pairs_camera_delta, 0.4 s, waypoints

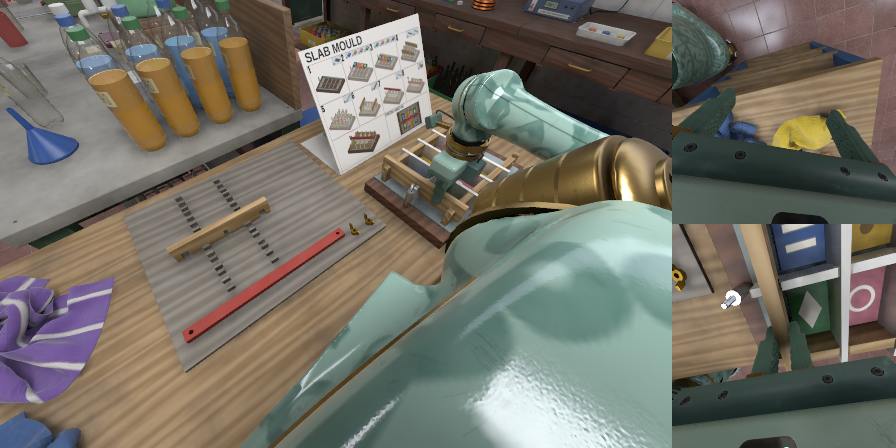R 227 -62 546, 1 59 81, 76 -53 38, 13. L -474 518 -8, -1 58 81, -98 18 -13, 110. Base. Head -48 54. Camera 1310, 0 -59 -81

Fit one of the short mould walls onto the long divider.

R: position x=+0 y=+10 z=+12 grip=-13 | L: position x=+0 y=+0 z=+0
